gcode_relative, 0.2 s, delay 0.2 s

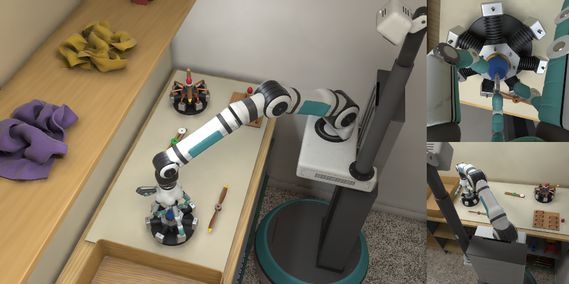R 580 467 135, 0 1 -100, -54 -84 -1, 50, tips 0 -33 134, 108 -35 133, 19 27 134, -20 26 134, -113 -37 129. Base. Camera 178 1287 1487, 19 -65 -74, -96 -28 0

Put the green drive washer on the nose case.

G91 G1 X0.0 Y0.0 Z0.0 A0.0 B0.0 C0.0 S83.5
M100 (thumb) 0.0 -20.9 12.0
M100 (middle) 14.8 19.8 13.9
M100 (ring) -14.0 19.1 13.1
